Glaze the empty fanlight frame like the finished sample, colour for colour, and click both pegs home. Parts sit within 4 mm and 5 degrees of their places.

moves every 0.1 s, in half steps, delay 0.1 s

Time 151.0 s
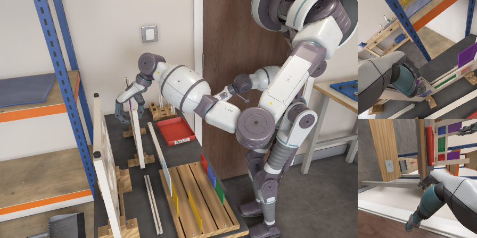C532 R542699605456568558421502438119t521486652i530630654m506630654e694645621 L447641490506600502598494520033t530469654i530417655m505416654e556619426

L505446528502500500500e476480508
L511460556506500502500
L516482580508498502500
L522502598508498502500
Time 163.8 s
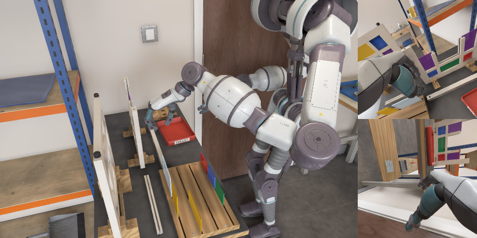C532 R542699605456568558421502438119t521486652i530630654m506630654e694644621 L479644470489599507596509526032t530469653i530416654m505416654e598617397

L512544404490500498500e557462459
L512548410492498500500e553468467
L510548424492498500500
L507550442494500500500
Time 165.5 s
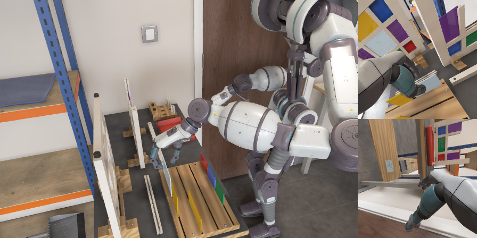C532 R542699605456568558421502438119t521486652i530630654m506630654e694644621 L483667443490599497596510526032t530469653i530416654m505416654e612612391

L500526500
L500520500
L500510500
L500504500
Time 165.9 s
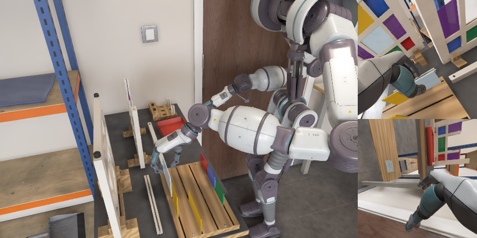C532 R542699605456568558421502438119t521486652i530630654m506630654e694644621 L482671443490599497596510526032t530469653i530416654m505416654e613614391

hold
hold
Lt491491500i500507500m500509500
Lt491483498i500515496m500508501
Lt494482498i500515495m500508501
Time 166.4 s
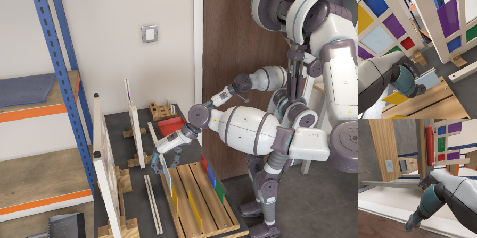C532 R542699605456568558421502438119t521486652i530630654m506630654e694644621 L482672443490599497596510526025t526465654i530420654m505420655e613614392

Lt500481497i500515495m500509500
Li499512496
Lt502482495i499511496
Lt503477492i499513494
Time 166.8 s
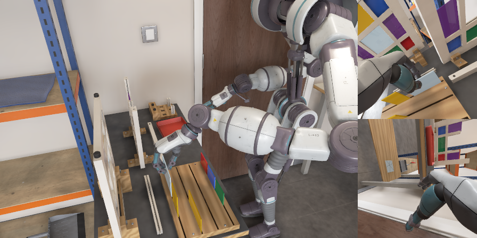C532 R542699605456568558421502438119t521486652i530630654m506630654e694644621 L483671443490599497596510526000t522451653i530432651m505430655e613614391

L500500500t504474490i500515493m501503498
Li500515493m501505497
Li499515493m501507496
Lt503476490i498513494m501509495
hold
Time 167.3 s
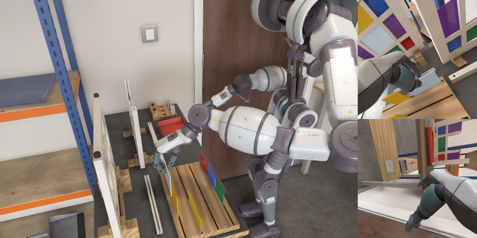C532 R542699605456568558421502438119t521486652i530630654m506630654e694644621 L483671443490600497596510527000t523449653i531431651m507430655e613614391

L500498500
L500484500
L500466502t504476490m498503499
L498444508m498504499
L496428518t503476490m498506499e480478494
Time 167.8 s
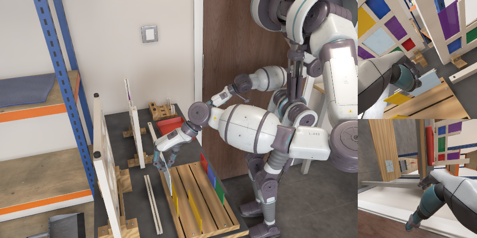C532 R542699605456568558421502438119t521486652i530630654m506630654e694645621 L483667443490599497596510526000t523449653i530430651m506429655e612612391

L493422542m500509497
L491422564500500498500m501511496
L488428580500502496500m503512494
L484424582
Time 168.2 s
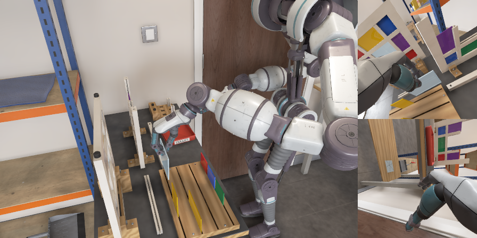C532 R542699605456568558421502438119t521486652i530630654m506630654e694644621 L481650453491600497596510526000t522449653i530430651m504431656e602613393

L484428586500502496500
L482432588500502496500
L474434589500502496500e403510552
L466436587502504496500e399504556
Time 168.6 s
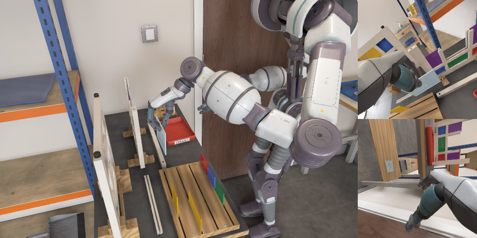C532 R542699605456568558421502438119t521486652i530630654m506630654e694645621 L477635472493600498597508525000t523449653i530430651m507431655e583617403

L456440583502504496500e397500564
L448446581500502496500e397496570
L436446577500502496500
L428450573
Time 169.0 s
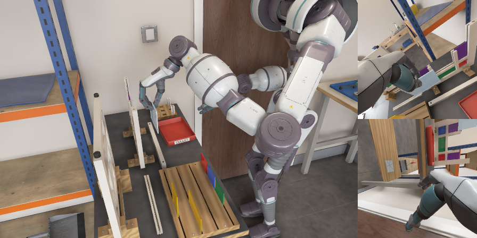C532 R542698605456568558421502438119t521486652i530630654m506630654e694645621 L467623490496600499597504523000t523449653i530430651m507431655e561616418

L427454571500502498500
L429454569500502498500
L435458563
L443470553500502500500
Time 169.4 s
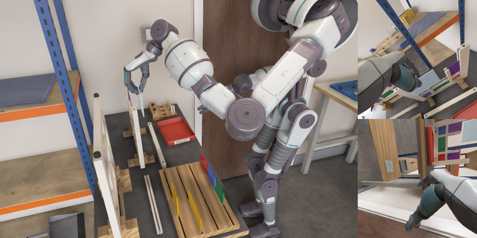C532 R542699605456568558421502439119t521486652i530630654m506630654e694645621 L452613505499600499598502522000t523449653i530430651m507431655e543610434

L459498531
L474520511
L488522500
L496510498
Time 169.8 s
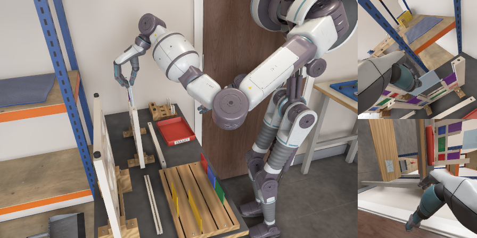C532 R542699605456568558421502438119t521486652i530630654m506630654e694644621 L443613511499600499598501521000t523449653i530430651m507431655e539610439

hold
hold
hold
hold
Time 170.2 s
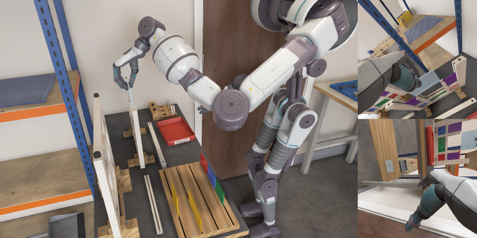C532 R542699605456568558421502438119t521486652i530630654m506630654e694645621 L443614511499600499598502521000t523449653i530430651m507431655e539610439

hold
L502504500500504500500
L504510502500506500500
L504512502e504498492
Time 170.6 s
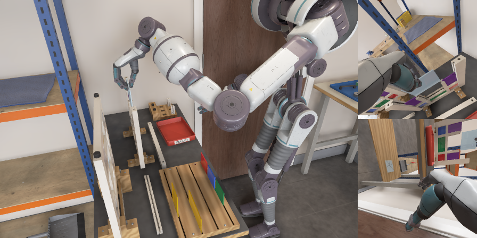C532 R542699605456568558421502438119t521486652i530630654m506630654e694644621 L443615511498600499598502519000t523449653i530430651m507431655e540611439

L502510500500502500500e502498494
L500506500
L500508500
L500504500
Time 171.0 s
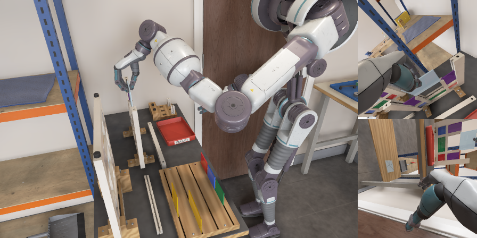C532 R542699605456568558421502438119t521486652i530630654m506630654e694644621 L444617511499600499598502518000t523449653i530430651m507431655e541611438

L502506500
L502508500502500500500
L500508498504500500500
L500504498
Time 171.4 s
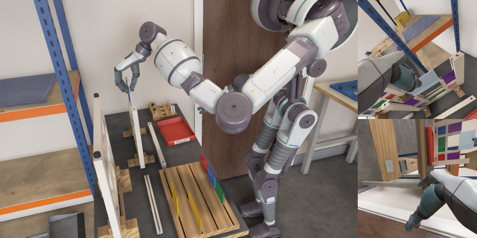C532 R542699605456568558421502438119t521486652i530630654m506630654e694644621 L444619510498600500598501518000t523449653i530430651m507431655e542612437

hold
hold
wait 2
L500510500
L500524500
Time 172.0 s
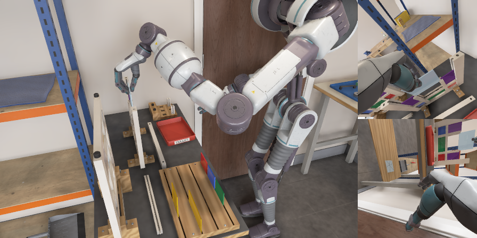C532 R542699605456568558421502438119t521486652i530630654m506630654e694645621 L444619510498600501598502518000t523449653i530430651m507431655e542613437

L500544500
L500556500500498500500
L500562498
L500560498
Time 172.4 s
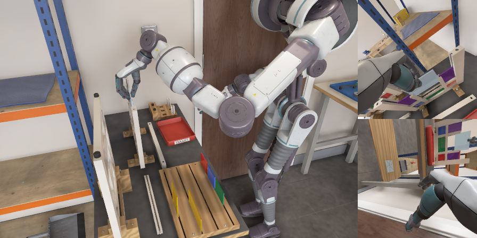C532 R542699605456568558421502438119t521486652i530630654m506630654e694644621 L444629510499600500598501519000t523449653i530430651m507431655e546618437

L500548498
L500532500e512510494
L500518500e508502494
L500512500
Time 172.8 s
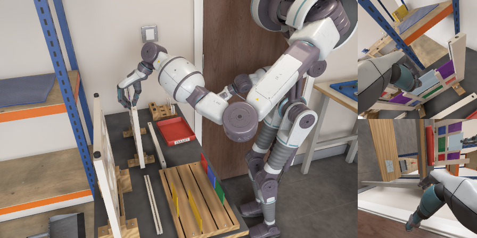C532 R542699605456568558421502438119t521486652i530630654m506630654e694645621 L444638510499600500598501519000t523449653i530430651m507431655e548621437

L500508500502500500500
L500508500
L500508500
L502508500
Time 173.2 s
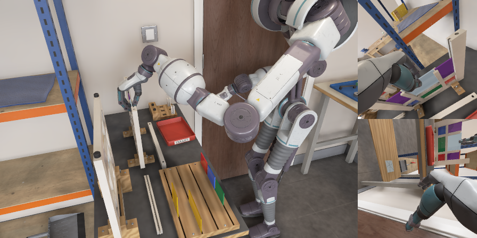C532 R542699605456568558421502438119t521486652i530630654m506630654e694644621 L444641510499600501598501519000t523449653i530430651m507431655e549622437

hold
hold
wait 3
Lt500511500i500493500m500492500
Lt502509499i499493500m501492500
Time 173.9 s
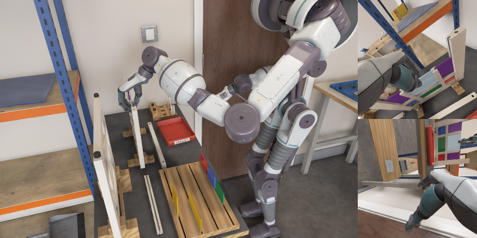C532 R542699605456568558421502438119t521486652i530630654m506630654e694644621 L444641510498600501598501519000t523449653i530430651m507431655e550622437

Lt504508498i498493499m501492499
L498500500t501514500i499493499m501492499
Lt497511501i500490502m499491500
Li501494503m499493501
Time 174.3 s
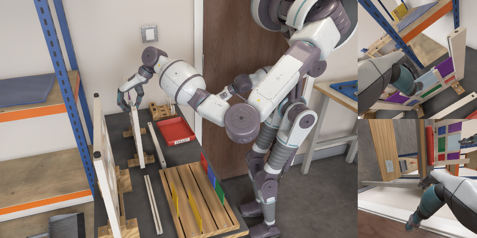C532 R542699605456568558421502438119t521486652i530630654m506630654e694644621 L444642510499600501598501519020t526462652i529421650m508421654e549622437

Lt497503501i501499502
Lt498501501i500501502m499499500
Li500500502
hold
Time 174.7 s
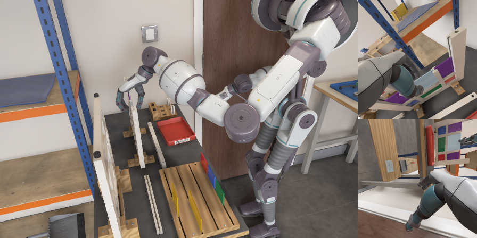C532 R542699605456568558421502438119t521486652i530630654m506630654e694645621 L444642510499600501598501519031t522468653i530417654m506416655e549622437

hold
hold
L500484500
L502468498
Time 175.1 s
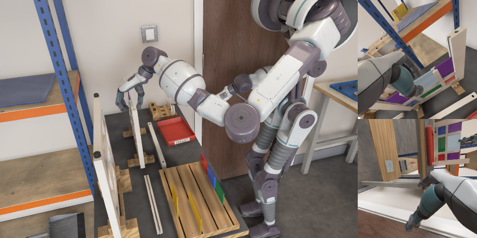C532 R542699605456568558421502438119t521486652i530630654m506630654e694644621 L444641510499600501598501519032t521468654i530416655m506416654e549622437

L510450494
L522444486
L543450469
L565466453e535492445
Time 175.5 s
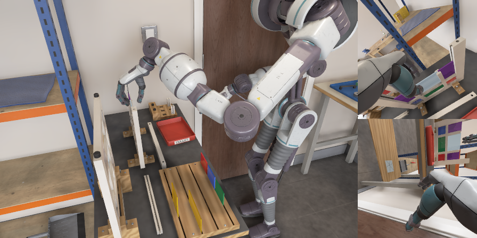C532 R542699605456568558421502438119t521486652i530630654m506630654e694645621 L448629507498600501598502519031t521468654i530416655m506416654e550619433

L579478444e549494433
L583480438e557494431
L579492432500498498500e567496429
L574506425e578496428
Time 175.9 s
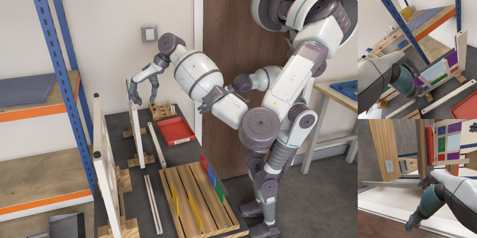C532 R542699605456568558421502438119t521486652i530630654m506630654e694644621 L466626494498600501598502519031t521468654i530416655m506416654e563618418

L564524419500498496500e585494430
L552536415e589492432
L538550415500498498500e587492438
L526558413500496498500e583490446
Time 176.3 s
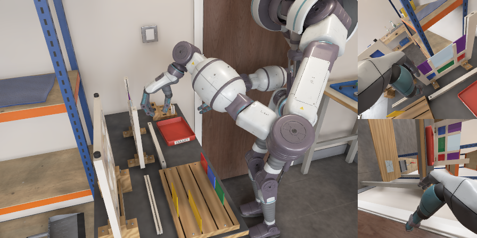C532 R542699605456568558421502438119t521486652i530630654m506630654e694644621 L477633476499600501598501520031t521468654i530416655m506416654e582616404

L510564416e575488456
L496564418500498498500
L488572422500498498500
L482572422500498500500
